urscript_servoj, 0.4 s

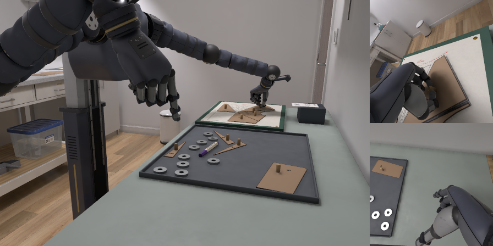R joints 10 68 19 100 84 -101 35, 426 -456 255, -26 48 -84, 88 -23 -41, 72, tips 15 -12 123, 15 106 124, 6 44 75, -10 40 66, -21 39 60. L joints 59 50 -66 38 44 -93 115, 493 649 27, -6 -1 -100, 59 -81 -2, 1, tips 18 -34 106, 19 -57 108, 7 -44 68, -10 -42 60, -21 -41 54. Torso joints 714. Base. Camera 687 -977 363, -34 90 -26, 94 35 0
servoj([0.1782, 1.1834, 0.3263, 1.7506, 1.4629, -1.7615, 0.6047]) # right
rq_move(64) # right
set_thumb([0.015, -0.012, 0.123]) # right
set_index([0.015, 0.106, 0.124]) # right
set_middle([0.006, 0.044, 0.075]) # right
set_ring([-0.010, 0.040, 0.066]) # right
set_little([-0.021, 0.039, 0.060]) # right
servoj([1.0327, 0.8724, -1.1437, 0.6707, 0.7626, -1.6272, 1.9992]) # left
rq_move(251) # left
set_thumb([0.018, -0.034, 0.106]) # left
set_index([0.019, -0.057, 0.108]) # left
set_middle([0.007, -0.044, 0.068]) # left
set_ring([-0.010, -0.042, 0.060]) # left
set_little([-0.021, -0.041, 0.054]) # left
set_torso([0.714])
set_base([0.000, 0.000, 0.0000])

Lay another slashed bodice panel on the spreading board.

set_middle([0.006, 0.043, 0.075]) # right
servoj([1.0301, 0.8657, -1.1426, 0.6599, 0.7612, -1.6201, 1.9989]) # left
rq_move(254) # left
set_thumb([0.018, -0.035, 0.105]) # left
set_index([0.019, -0.054, 0.106]) # left
set_base([0.000, 0.000, 0.0002])
